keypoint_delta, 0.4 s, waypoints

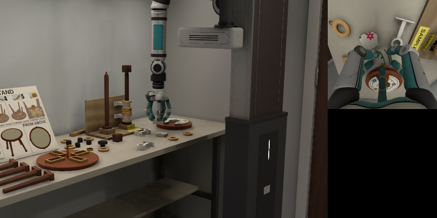R -26 427 2153, -1 100 1, -12 -1 99, 39, tips 0 -24 145, 30 -10 146, 19 25 146, -16 22 146, -31 -11 146. Camera 1260, 0 17 98, 100 -1 0

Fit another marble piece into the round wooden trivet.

R529504551523500528480500479t500506497i487504495m491489494r508489494l513504495
